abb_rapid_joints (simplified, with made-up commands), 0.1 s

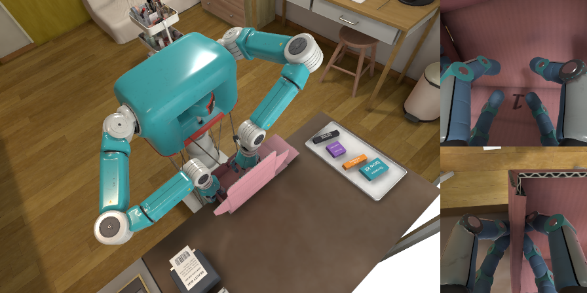R joints 63 53 -67 131 74 -83 48, 327 -148 801, 1 14 -99, 76 65 10, 9, tips 0 -10 118, 13 0 119, 0 13 119, -12 0 121. L joints 110 29 -102 107 103 -47 31, 366 -20 845, -2 -22 -97, -48 85 -19, 43, tips 0 32 123, 28 0 123, 0 -24 123, -29 0 123. Torso joints 362. Base. Camera 741 -309 1739, -49 28 -82, 66 74 -14
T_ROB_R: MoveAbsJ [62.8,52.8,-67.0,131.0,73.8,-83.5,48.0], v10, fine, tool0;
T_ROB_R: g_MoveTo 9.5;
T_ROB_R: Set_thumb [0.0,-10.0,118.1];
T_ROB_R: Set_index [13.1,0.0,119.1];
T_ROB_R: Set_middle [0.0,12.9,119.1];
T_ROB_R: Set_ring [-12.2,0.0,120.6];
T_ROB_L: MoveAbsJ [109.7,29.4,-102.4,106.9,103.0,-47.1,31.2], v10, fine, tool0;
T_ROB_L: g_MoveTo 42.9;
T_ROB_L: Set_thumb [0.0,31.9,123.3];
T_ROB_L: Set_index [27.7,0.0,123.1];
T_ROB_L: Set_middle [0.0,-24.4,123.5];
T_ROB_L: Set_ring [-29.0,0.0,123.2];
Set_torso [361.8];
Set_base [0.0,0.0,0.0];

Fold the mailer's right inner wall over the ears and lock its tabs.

T_ROB_R: MoveAbsJ [62.4,52.7,-67.3,130.7,73.6,-83.3,47.7], v20, fine, tool0;
T_ROB_R: g_MoveTo 0.0;
T_ROB_R: Set_thumb [0.0,11.7,100.1];
T_ROB_R: Set_index [-19.3,0.0,90.4];
T_ROB_R: Set_middle [0.0,-19.0,90.3];
T_ROB_R: Set_ring [23.5,0.0,85.9];
T_ROB_L: MoveAbsJ [107.1,29.7,-102.2,106.9,100.4,-41.8,35.6], v150, fine, tool0;
T_ROB_L: g_MoveTo 34.5;
T_ROB_L: Set_thumb [0.0,26.9,123.4];
T_ROB_L: Set_index [22.7,0.0,123.1];
T_ROB_L: Set_middle [0.0,-22.4,123.5];
T_ROB_L: Set_ring [-24.0,0.0,123.2];
Set_base [0.2,0.0,0.0];
